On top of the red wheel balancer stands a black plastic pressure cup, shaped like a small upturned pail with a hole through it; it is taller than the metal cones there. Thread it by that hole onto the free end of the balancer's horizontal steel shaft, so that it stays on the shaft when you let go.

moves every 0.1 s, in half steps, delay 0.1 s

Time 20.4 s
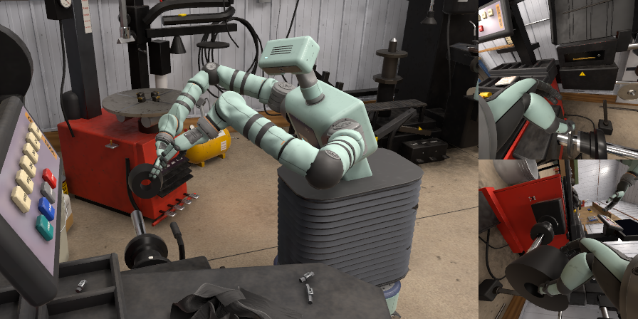C524 R424671608449580469528482406063t514503605i518579605m504580605e475599694 L458618520451583527556506583046t513490605i518432605m504432606e553608490

R462538527534506514500
R462546524531504514500
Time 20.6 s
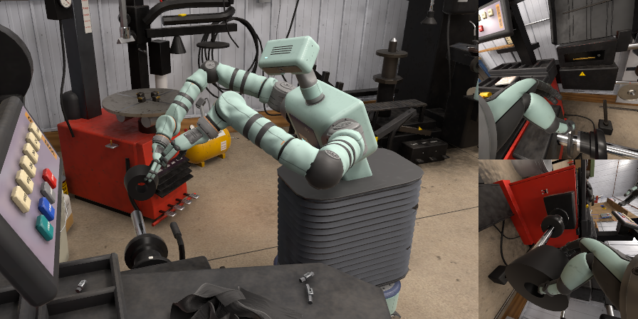C524 R419675612444581481526495404063t514503605i518579605m504580605e474597689 L458618520451583527556506583046t513490605i518432605m504432606e553608490

R466548517523504511500
R472550511513502507500
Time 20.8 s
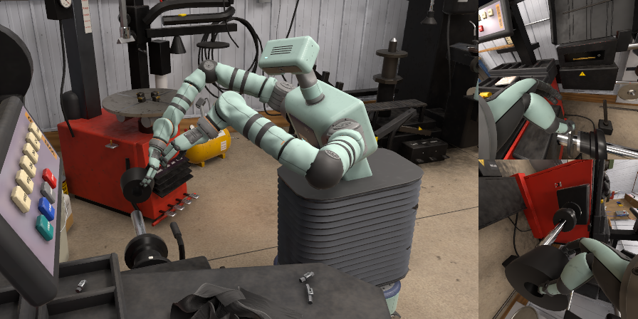C524 R414681615440579491525508403063t514503605i518579605m504580605e472596683 L458618520451583527556506583046t513490605i518432605m504432606e553608490

R483540506506502503500
R493526501t500543489m501483498
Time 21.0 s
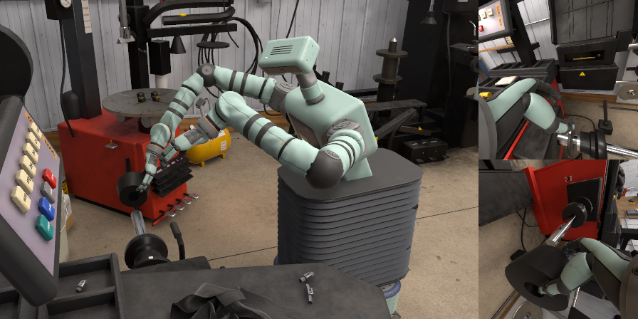C524 R410687617438578496524514404063t514503605i518580605m504580605e471599679 L458618520451583527556506583046t513490605i518432605m504432606e553608490

R499512499
hold
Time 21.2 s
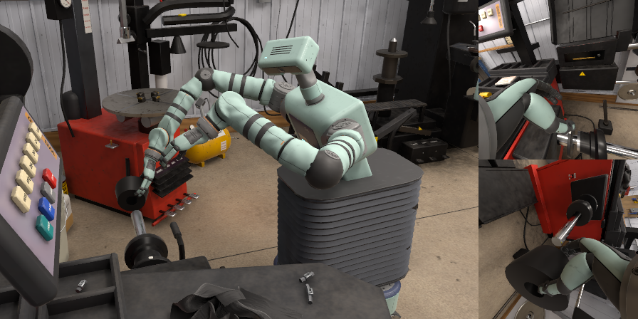C524 R409690617438578497523515404063t514503605i518580605m504580605e470602678 L457618520451583527556506583046t513490605i518432605m504432606e553608490

R503496500
hold
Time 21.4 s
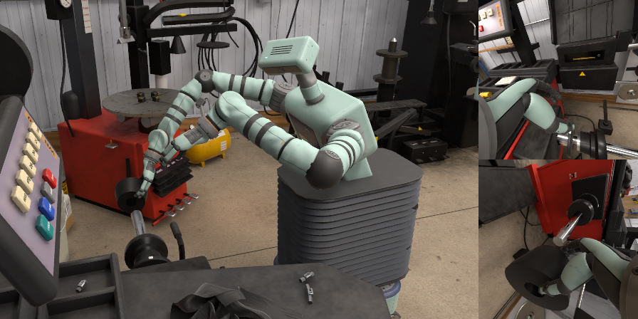C524 R409691617438578497523515404063t513504604i519579605m505580605e470603678 L458617520451583527556506583046t513490605i518432605m504432606e553608490

hold
hold
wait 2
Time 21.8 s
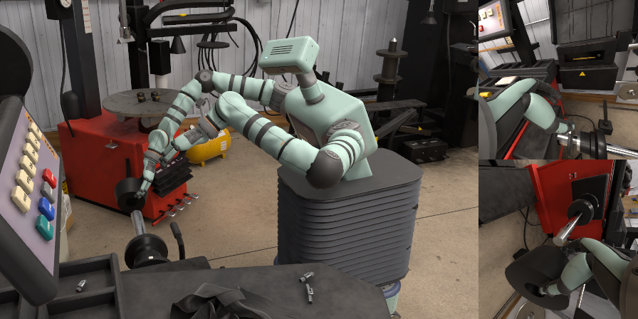C524 R408691617438578497523515404063t513504604i519579605m505580605e470603678 L458618520451583527556506583046t513490605i518432605m504432606e553608490

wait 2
R503492500
Rt503543489i498472498
hold
